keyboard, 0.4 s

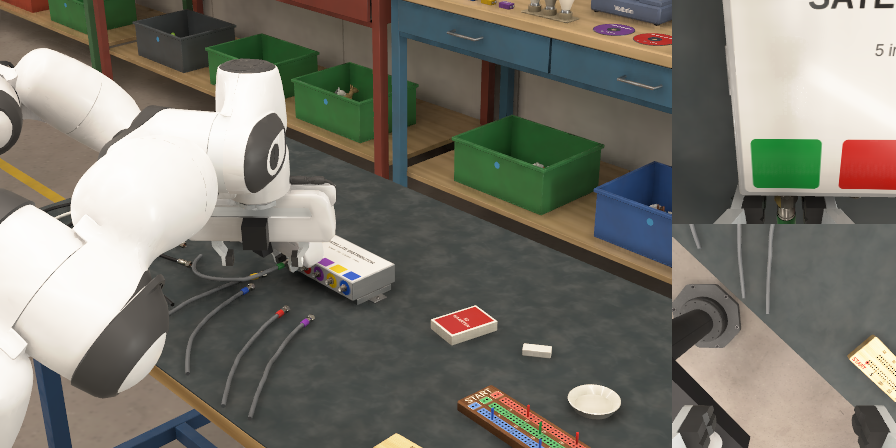R -121 699 1346, 0 99 11, 100 1 -7, 80. L -119 932 1776, 14 98 15, 65 2 -76, 21. Camera 968, -1 44 90, 100 3 0

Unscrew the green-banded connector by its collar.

R> s1 L> d2 r1 s2 i14 j11 x14
